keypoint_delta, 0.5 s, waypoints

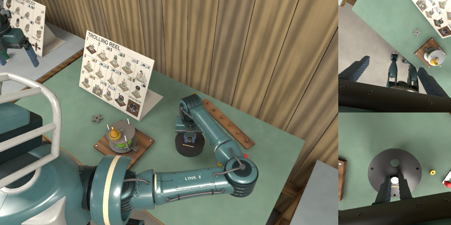R 54 885 601, 0 100 0, 100 0 -5, 17. L -536 574 724, 0 100 -1, 99 0 -11, 110. Base. Camera 990, -2 77 64, 100 3 0

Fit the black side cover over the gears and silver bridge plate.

R446457501521499477480499524 L500500500 B500500500
